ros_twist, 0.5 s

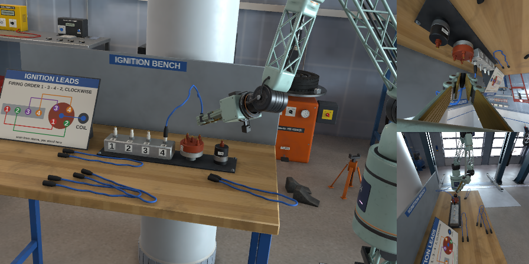R 779 43 195, 68 -57 -47, 68 73 9, 16. Base. Camera 604 1558 692, 12 -93 -34, -99 -15 7

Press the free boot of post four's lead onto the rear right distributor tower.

twist: {linear: {x: -0.003, y: -0.091, z: -0.040}, angular: {x: -0.19, y: 0.00, z: 0.18}}
gripper: {position: 0.000}
cmd_vel: {linear: {x: 0.000, y: 0.000}, angular: {z: 0.000}}
